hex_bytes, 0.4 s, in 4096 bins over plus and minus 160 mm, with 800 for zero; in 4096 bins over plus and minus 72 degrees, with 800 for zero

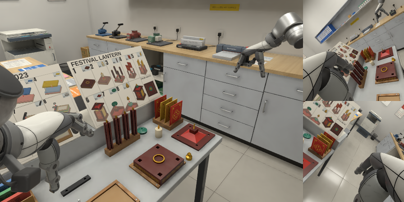R 433 297 870, 0 100 0, -72 0 69, 71, tips 9 -10 133, 17 108 136, 7 47 80, -11 43 72. L -164 280 313, 8 94 33, -22 34 -91, 104, tips 9 10 133, 25 -112 135, 6 -113 135, -11 -113 131. Base. Camera 584, -1 45 89, 100 2 0

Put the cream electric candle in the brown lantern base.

A7F9AB8168008027BD7D78238BF80C7FA74F8158008008008008008008008037F8800800800000800800800800800800800800800800800800800800800
